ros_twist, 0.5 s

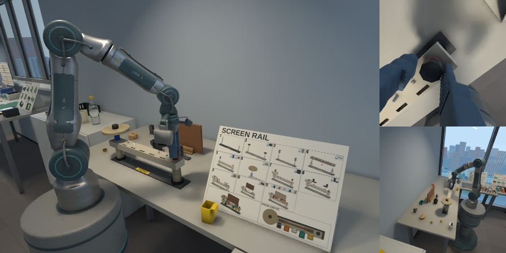R 388 -122 144, 0 0 -100, -71 -70 0, 40. Base. Camera -81 -910 588, 55 77 -34, 80 -60 -7

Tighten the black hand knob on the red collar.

twist: {linear: {x: -0.008, y: 0.025, z: -0.001}, angular: {x: 0.00, y: 0.01, z: -1.67}}
gripper: {position: 0.021}
cmd_vel: {linear: {x: 0.000, y: 0.000}, angular: {z: 0.000}}
